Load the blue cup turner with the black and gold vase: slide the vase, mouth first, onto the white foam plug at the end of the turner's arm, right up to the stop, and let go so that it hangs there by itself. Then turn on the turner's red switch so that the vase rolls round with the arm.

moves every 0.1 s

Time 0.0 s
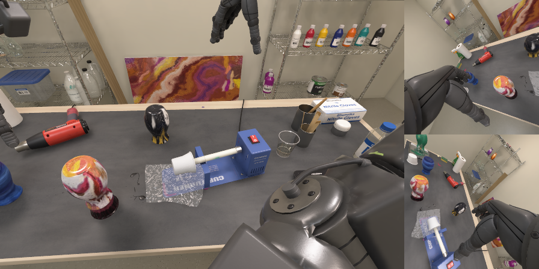C542 R515530352500600500426500567080t513490603i518589604m503590605r489590602l476588586e590510295 L429542304500600500575500433081t513510603i518411604m503410605r489410602l476412586e424489216

R500499498 L500499498
Rt500499500i500502500
Rt500493497i500508496m500505498r500502499
Rt498486492i500515491m500512493r500508496l500504497
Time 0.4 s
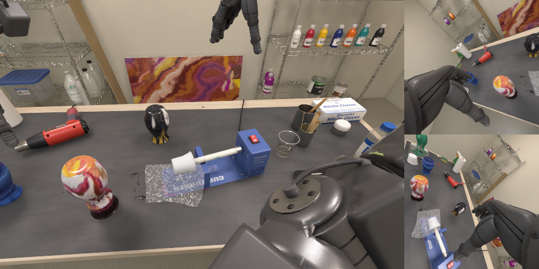C542 R515529352500600500426500567080t512488603i518590604m503591605r489590602l476588586e590510295 L429542304500600500574500433081t513510603i518411604m503410605r489410602l476412586e424489216

Rt500483489i500518489m500514491r500514492l499508494
Rt499486489i500516488m500513490r500515490l498514487
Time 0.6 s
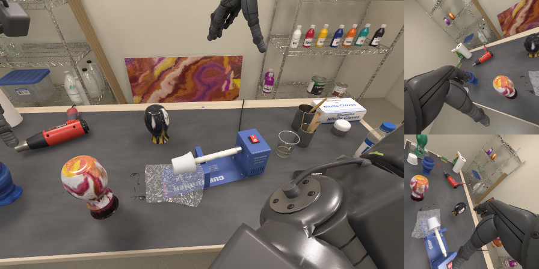C542 R515529352500600500426500567080t511477596i518600599m503600599r489598598l477590584e590510295 L429542304500600500575500433081t513510603i518411604m503410605r489410602l476412586e424489216

Ri500510490m500511491
Ri500506493r500508493l498511488
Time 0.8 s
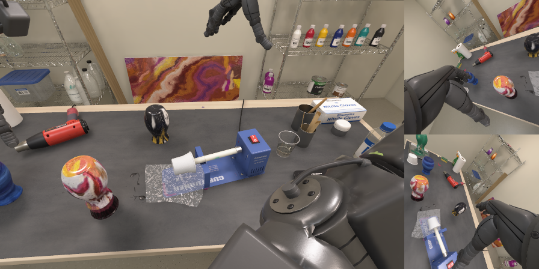C542 R515529352500600500426500567080t511470591i518608594m503607594r489606592l475599577e590510295 L429542304500600500575500433081t513510603i518411604m503410605r489410602l476412586e424489216

Rt501499498
hold
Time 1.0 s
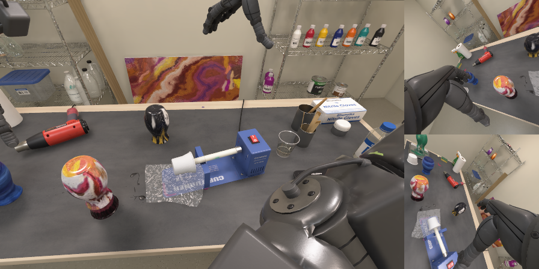C542 R515529352500600500426500567080t511469589i518610590m503611591r489610589l475602573e590510295 L429542304500600500575500433081t513510603i518411604m503410605r489410602l476412586e424489216

R498506500500502501500
R496517503499506503500
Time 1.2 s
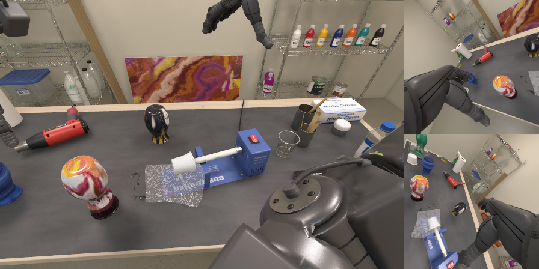C542 R515530352500600500426500567080t512469589i518610589m503611591r489611588l475603572e590510295 L429542304500600500575500433081t513510603i518411604m503410605r489410602l476412586e424489216

R492530508498510505500
R488541512496514508500
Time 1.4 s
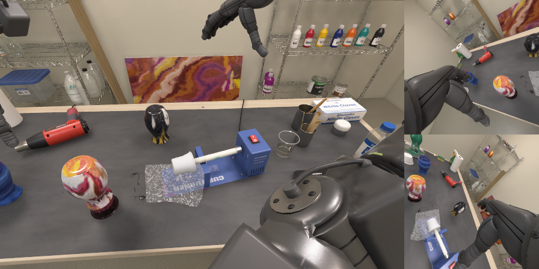C542 R514535353497600499430499571080t512469589i518610589m503611590r489611588l475603572e590511295 L429542304500600500575500433081t513510603i518411604m503410605r489410602l476412586e424489216

R485549517495516511500e498500505 L500500499
R483555521494517514500e495498509
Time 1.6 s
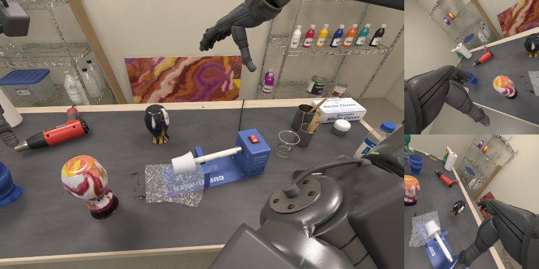C542 R511543356491600496437497577080t512469589i518610589m503611590r489611588l475604572e590511296 L429542304500600500575500433081t513510603i518411604m503410605r489410602l476412586e424489216

R481556526494518516500e492499516
R480556529493517518500e489501524
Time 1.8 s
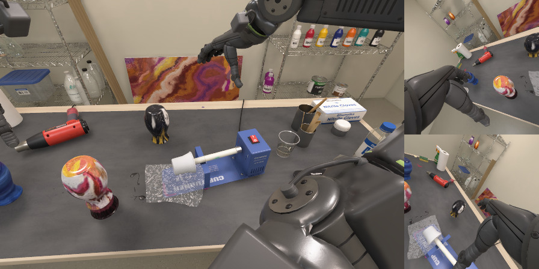C542 R507553361481598493446495584080t512469589i518610589m503611590r489611588l475604572e588511299 L429542304500600500575500433081t513510603i518411604m503410605r489410602l476412586e424489216

R479554533493516520500
R479553536493516522500
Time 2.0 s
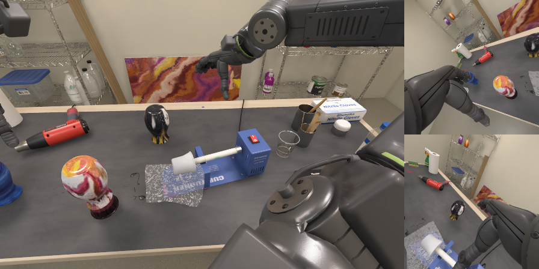C542 R503563367469595491455494589080t512469589i518610589m503611590r489611588l475604572e586511304 L429542304500600500575500433081t513510603i518411604m503410605r489410602l476412586e424489216

R478551538493515524500
R478549540493514525500e482522544
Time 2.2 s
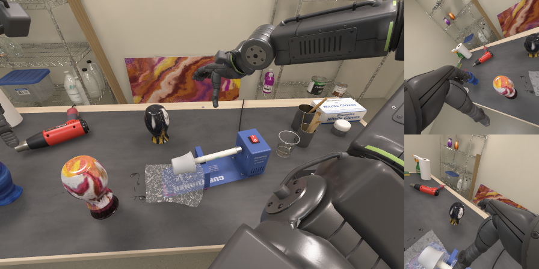C542 R499572373456589491464492593080t512469589i518610589m503611590r489611588l475604572e583513311 L429542304500600500575500433081t513510603i518411604m503410605r489410602l476412586e424489216

R477547541493513526500e491546546
R477546543493512527500
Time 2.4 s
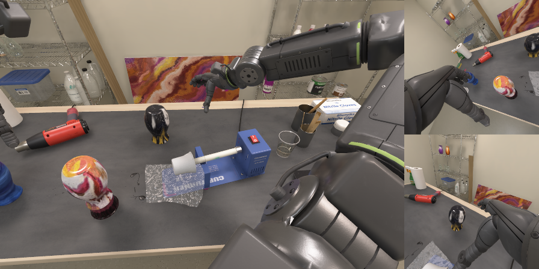C542 R494580381442581491473492596080t512469589i518610589m503611590r489611588l475604572e581520319 L429542304500600500575500433081t513510603i518411604m503410605r489410602l476412586e424489216

R477544545493511528500
R475543546493511528500
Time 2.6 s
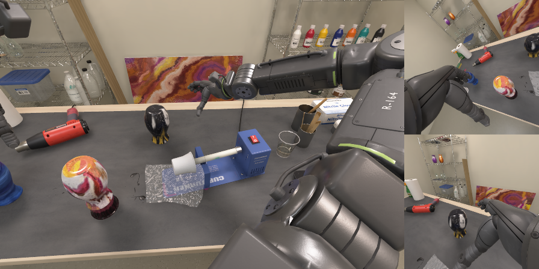C542 R490588388429570491481493598080t512469589i518610589m503611590r489611588l475604572e581534326 L429542304500600500575500433081t513510603i518411604m503410605r489410602l476412586e424489215

R471542546494510528500
R467541545495509528500
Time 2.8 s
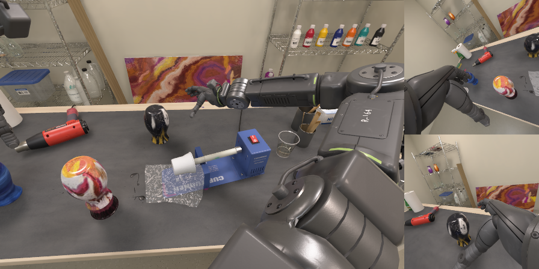C542 R485595396418556493488494599080t512469589i518610589m503611590r489611588l475604572e579549331 L429542304500600500575500433081t513510603i518411604m503410605r489410602l476412586e424489215

R468539543496508526500e463581518
R471537539496507523500e459573513
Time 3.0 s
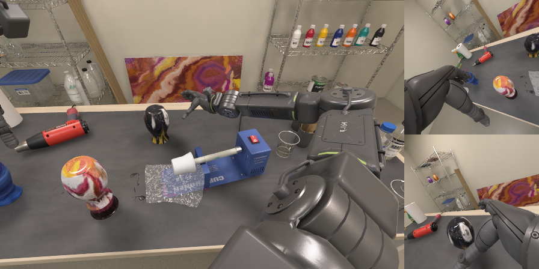C542 R479602403409542495492496600080t512469589i518610589m503611590r489611588l475604572e573563335 L429542304500600500575500433081t513510603i518411604m503410605r489410602l476412586e424489215

R475532530497506517500
R477526519498504512500
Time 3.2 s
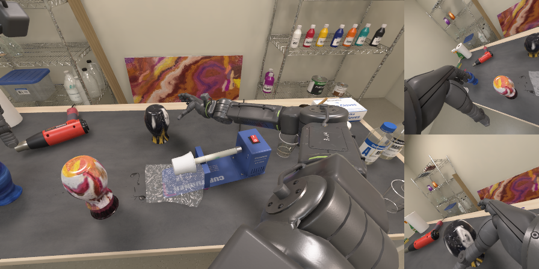C542 R474607409405531496495497600080t512469589i518610589m503611590r489611588l475604572e566573336 L429542304500600500575500433081t513510603i518411604m503410605r489410602l476412586e424489215

R484517510
R491508504500502503500
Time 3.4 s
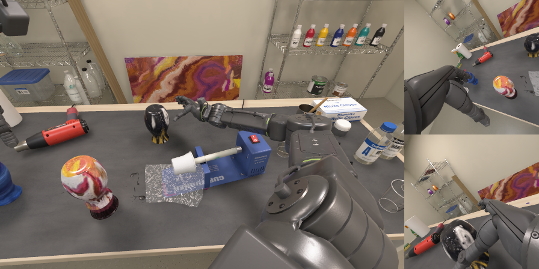C542 R471611412403526498497498600080t512469589i518610589m503611590r489611588l475604572e562579337 L429541304500600500575500433081t513510603i518411604m503410605r489410602l476412586e424489215

hold
hold
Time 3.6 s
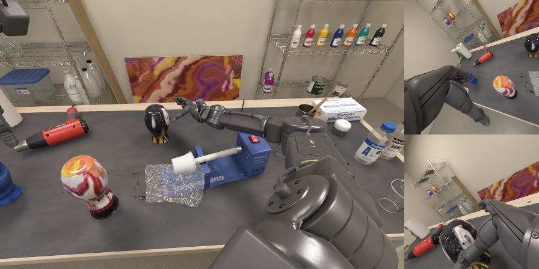C542 R470611412403525498498498600080t512469589i518610589m503611590r489611588l475604572e561580337 L430541304500600500575500433081t513510603i518411604m503410605r489410602l476412586e425489215

hold
hold
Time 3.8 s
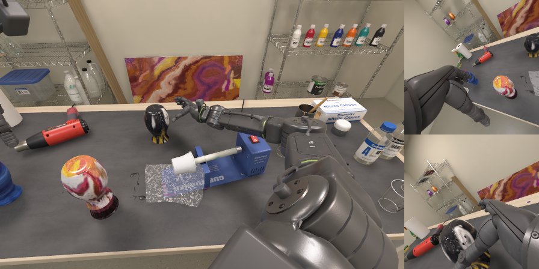C542 R470611413403525499498498600080t512469589i518610589m503611590r489611588l475604572e560580337 L429541304500600500575500433081t513510603i518411604m503410605r489410602l476412586e424489215

hold
R501498498
R501497498
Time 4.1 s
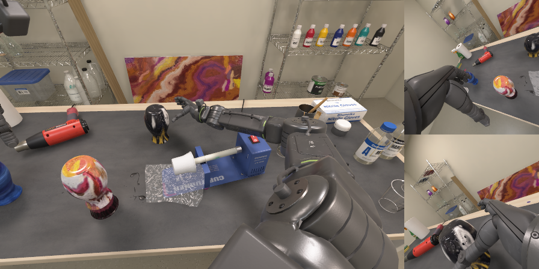C542 R470611413403525499498498600080t512469589i518610589m503611590r489611588l475604572e560580337 L429541304500600500575500433081t513510603i518411604m503410605r489410602l476412586e424489215

hold
hold
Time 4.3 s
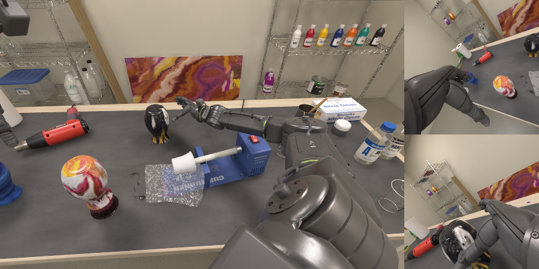C542 R470611413403525499498498600080t512469589i518610589m503611590r489611588l475604572e561580337 L429541304500600500575500433081t513510603i518411604m503410605r489410602l476412586e424489215

hold
R495502498
R490505497
